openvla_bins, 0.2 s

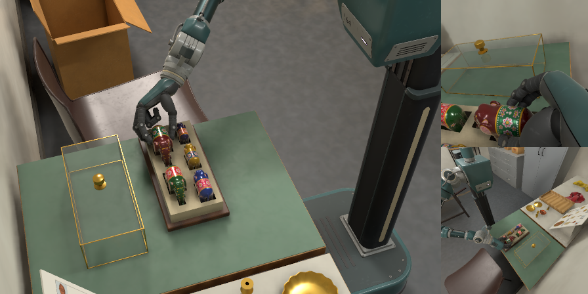R -141 -25 1390, 20 98 -5, -96 18 -21, 35, tips 15 22 124, 24 72 125, 6 72 125, -10 43 56, -22 42 51. Base. Camera 1079, 0 -67 -74

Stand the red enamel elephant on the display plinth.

128 128 128 128 128 128 109 128 124 128 128 131 128 128 131 128 128 128 128 128 128 128 128 128 128
